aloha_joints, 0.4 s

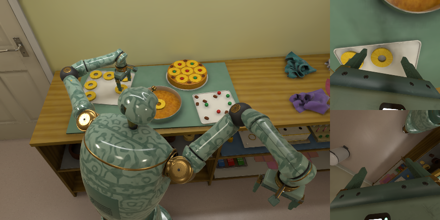R joints 142 19 54 104 7 129 -4, 179 -570 266, 1 0 -100, 0 100 0, 110. L joints 136 63 -114 99 -113 109 -88, 544 377 82, 0 0 -100, -100 -8 0, 97. Torso joints 147. Base. Camera -276 -423 1078, 57 35 -75, 51 -86 -2
[2.380, 1.104, -1.986, 1.724, -1.974, 1.898, -1.530, 0.88, 2.485, 0.332, 0.937, 1.814, 0.122, 2.250, -0.063, 1.00, 0.147, 0.000, 0.000, 0.000]

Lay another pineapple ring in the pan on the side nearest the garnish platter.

[2.352, 1.164, -2.013, 1.676, -2.001, 1.863, -1.617, 0.88, 2.485, 0.332, 0.936, 1.815, 0.122, 2.249, -0.063, 1.00, 0.147, 0.000, 0.000, 0.000]
